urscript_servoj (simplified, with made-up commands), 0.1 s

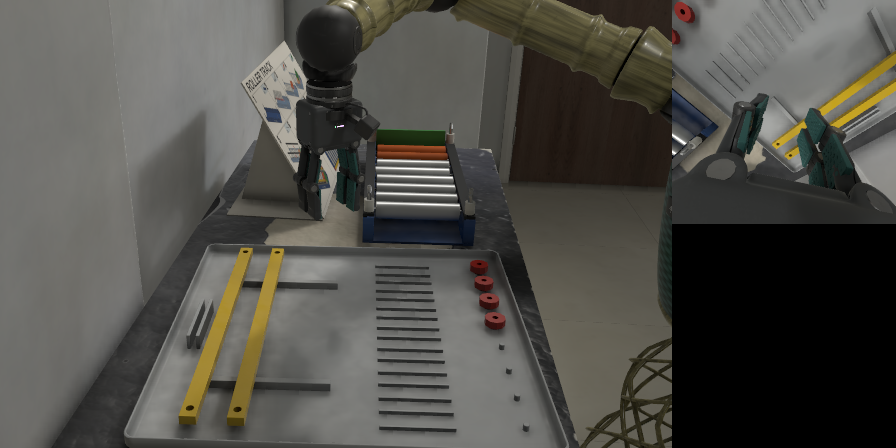R joints 112 28 78 100 -72 -85 -50, 716 2 930, 0 -1 -100, 87 49 -1, 50. Torso joints 479. Base. Camera 720 989 1335, -1 -91 -41, -100 1 1
servoj([1.9465, 0.4845, 1.3528, 1.7488, -1.2511, -1.4903, -0.8652])
rq_move(140)
set_torso([0.479])
set_base([0.000, 0.000, 0.0000])

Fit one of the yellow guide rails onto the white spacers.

servoj([1.9362, 0.3963, 1.3347, 1.6154, -1.2467, -1.4686, -0.7143])
set_torso([0.480])
set_base([0.000, 0.000, 0.0004])
